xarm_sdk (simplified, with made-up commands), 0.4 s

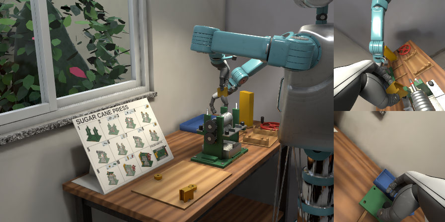R 581 -248 127, 0 0 -100, 100 1 0, 44, tips 15 17 125, 21 77 126, 4 76 125. L 451 -46 306, -1 6 -100, -25 97 6, 23, tips 16 -26 124, 21 -64 126, 4 -65 125. Base. Camera -343 1433 647, 58 -77 -26, -80 -60 -2
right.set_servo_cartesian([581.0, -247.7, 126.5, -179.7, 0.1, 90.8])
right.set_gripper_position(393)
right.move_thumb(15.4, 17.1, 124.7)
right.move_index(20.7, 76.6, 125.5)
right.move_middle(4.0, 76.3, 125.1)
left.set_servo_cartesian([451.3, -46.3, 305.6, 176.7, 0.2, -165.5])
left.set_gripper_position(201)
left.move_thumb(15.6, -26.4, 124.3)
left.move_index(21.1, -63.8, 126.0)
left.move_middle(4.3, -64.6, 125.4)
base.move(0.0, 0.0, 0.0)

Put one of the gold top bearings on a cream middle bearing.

right.set_servo_cartesian([619.0, -290.5, 85.3, -180.1, 0.1, 90.7])
right.set_gripper_position(395)
right.move_thumb(15.6, 17.7, 124.7)
right.move_index(20.7, 76.7, 125.5)
right.move_middle(4.1, 75.8, 125.4)
left.set_servo_cartesian([427.4, -72.2, 262.7, 177.0, 0.0, -178.9])
left.set_gripper_position(71)
left.move_thumb(16.7, -33.9, 122.4)
left.move_index(20.8, -58.3, 123.9)
left.move_middle(4.3, -62.6, 124.4)
